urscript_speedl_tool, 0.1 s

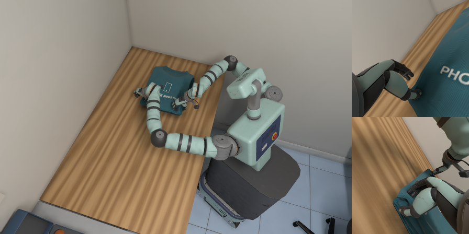R 84 1194 854, 8 100 5, -100 8 5, 36, tips 13 15 104, 18 64 105, 3 64 105. L -154 1194 933, -4 100 9, 84 8 -54, 36, tips 12 -15 105, 18 -64 105, 3 -64 105. Base. Camera 2061, 4 83 55, 100 -5 0

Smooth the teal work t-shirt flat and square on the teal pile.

speedl(in_tool([-0.003, -0.013, -0.007, 0.00, 0.00, 0.00]), a=5) # right
rq_move(113) # right
set_thumb([0.002, -0.024, 0.000]) # right
set_index([0.000, 0.025, 0.000]) # right
set_middle([0.000, 0.025, 0.000]) # right
speedl(in_tool([-0.001, -0.011, -0.003, 0.00, 0.00, 0.00]), a=5) # left
rq_move(112) # left
set_thumb([0.000, 0.025, 0.000]) # left
set_index([0.000, -0.024, 0.000]) # left
set_middle([0.000, -0.025, 0.000]) # left
set_base([0.000, 0.000, 0.00])
